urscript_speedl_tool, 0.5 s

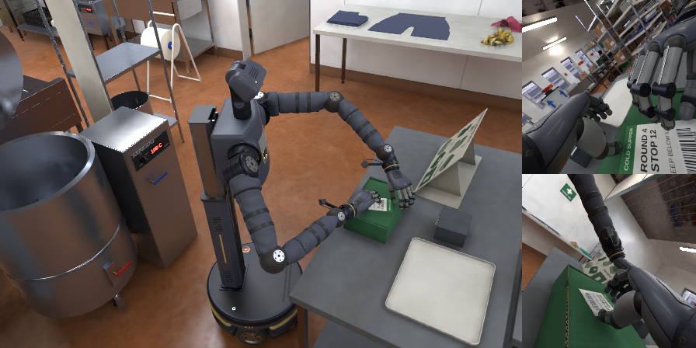R 345 1171 1201, 55 72 42, 56 -69 45, 31, tips 14 23 125, 21 69 125, 4 70 125, -12 70 122, -28 72 109. L 458 1171 1181, 10 91 -41, -21 42 88, 51, tips 15 -14 124, 21 -79 125, 4 -79 125, -12 -80 122, -27 -82 109. Base. Camera 2104, -5 63 77, 100 8 0

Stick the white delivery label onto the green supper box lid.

speedl(in_tool([-0.005, 0.005, -0.002, 0.10, 0.08, 0.08]), a=5) # right
rq_move(175) # right
set_thumb([0.003, 0.004, -0.001]) # right
set_index([0.000, 0.000, 0.000]) # right
set_middle([0.000, 0.000, 0.000]) # right
set_ring([0.000, 0.000, 0.000]) # right
set_little([0.000, 0.000, 0.000]) # right
speedl(in_tool([0.000, 0.000, 0.000, 0.00, 0.00, 0.00]), a=5) # left
rq_move(107) # left
set_thumb([0.000, 0.000, 0.000]) # left
set_index([0.000, 0.000, 0.000]) # left
set_middle([0.000, 0.000, 0.000]) # left
set_ring([0.000, 0.000, 0.000]) # left
set_little([0.000, 0.000, 0.000]) # left
set_base([0.000, 0.000, 0.000])
